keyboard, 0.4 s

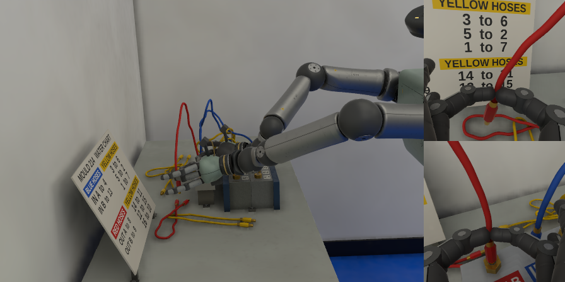R -76 564 1639, -91 20 36, 37 -1 93, 0, tips 0 -13 131, 23 77 146, 0 3 132, -23 76 146. L -136 537 1412, -95 21 21, 22 -1 98, 0, tips 0 10 130, 23 -77 145, 0 -6 131, -23 -78 145. Base. Camera 726, -2 30 95, 100 5 0

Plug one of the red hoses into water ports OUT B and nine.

R> d2 f9 s2
